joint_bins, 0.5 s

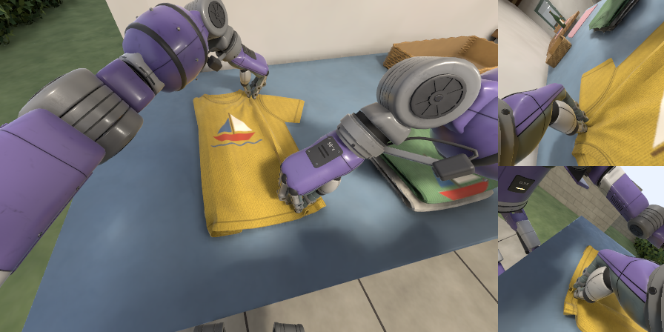R joints 105 58 -67 131 105 -70 -35, 361 -91 16, 0 0 -100, -23 97 0, 0, tips 15 39 125, 22 50 126, 4 50 126, -13 47 122. L joints 115 7 -58 43 80 -67 -55, 719 -10 17, 23 4 -97, -22 98 -1, 0, tips 13 -39 125, 22 -50 126, 6 -49 126, -13 -47 121. Torso joints 251. Base. Head 0 52. Camera 206 0 325, 62 0 -79, 0 -100 0

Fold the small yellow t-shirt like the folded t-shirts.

134 126 132 130 132 124 135 1 128 128 128 128 128 128 128 128 128 128 128 128 131 132 128 136 126 124 136 0 128 128 128 128 128 128 128 128 128 128 128 128 128 128 128 128 128 128
